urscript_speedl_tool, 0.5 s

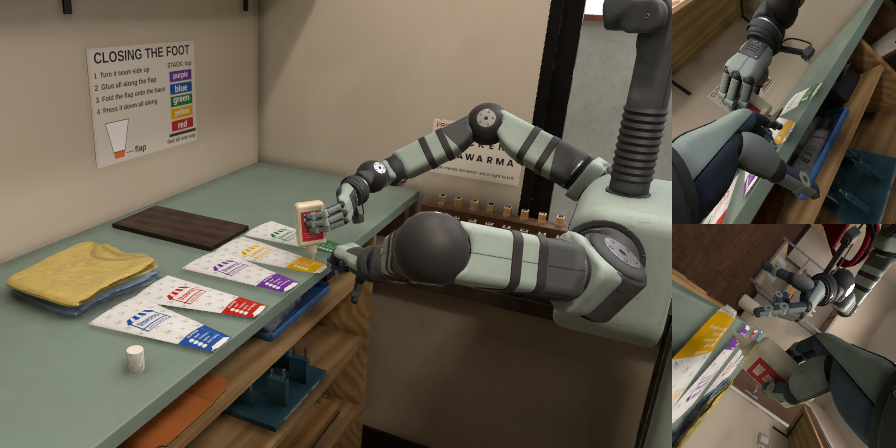R -32 436 1158, -91 29 -30, 31 -2 -95, 23, tips 13 18 105, 17 54 106, 3 53 106, -10 53 102. L 36 525 1102, -30 86 41, 49 51 -71, 60, tips 12 10 103, 13 -88 104, 5 -37 63, -9 -34 55. Base. Camera 1331, 2 35 94, 100 -4 0

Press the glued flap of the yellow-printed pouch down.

speedl(in_tool([0.013, 0.001, -0.003, 0.00, -0.05, 0.00]), a=5) # right
rq_move(229) # right
set_thumb([0.000, 0.000, 0.000]) # right
set_index([0.000, 0.000, 0.000]) # right
set_middle([0.000, 0.000, 0.000]) # right
set_ring([0.000, 0.000, 0.000]) # right
speedl(in_tool([0.001, 0.014, 0.025, 0.00, 0.00, 0.00]), a=5) # left
rq_move(65) # left
set_thumb([0.000, 0.000, 0.000]) # left
set_index([0.000, 0.000, 0.000]) # left
set_middle([0.000, 0.000, 0.000]) # left
set_ring([0.000, 0.000, 0.000]) # left
set_base([0.000, 0.000, 0.000])
